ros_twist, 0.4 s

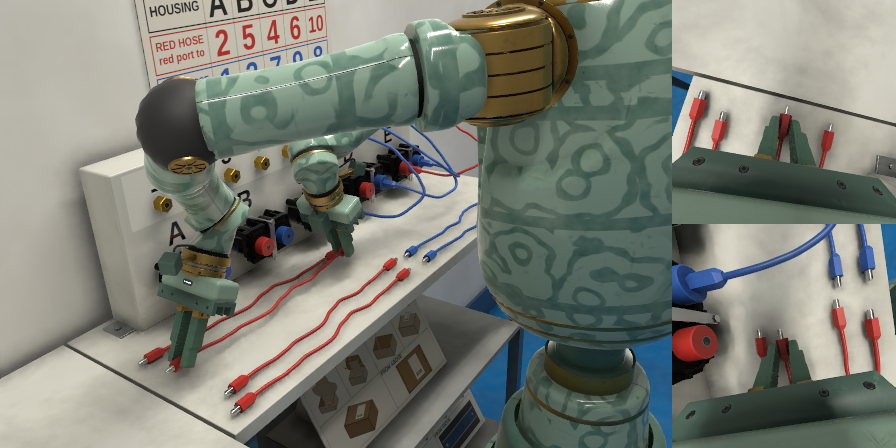R 463 -14 35, 2 -34 -94, -100 -3 -1, 15. L 452 386 35, -1 49 -87, 100 2 0, 15. Base. Camera -206 843 554, 57 -72 -40, -80 -60 -6

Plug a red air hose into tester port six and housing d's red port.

right_twist: {linear: {x: 0.003, y: 0.002, z: 0.210}, angular: {x: 0.01, y: -0.05, z: 0.13}}
right_gripper: {position: 0.000}
left_twist: {linear: {x: 0.001, y: -0.002, z: 0.209}, angular: {x: 0.02, y: -0.04, z: -0.12}}
left_gripper: {position: 0.000}
cmd_vel: {linear: {x: 0.000, y: 0.000}, angular: {z: 0.000}}
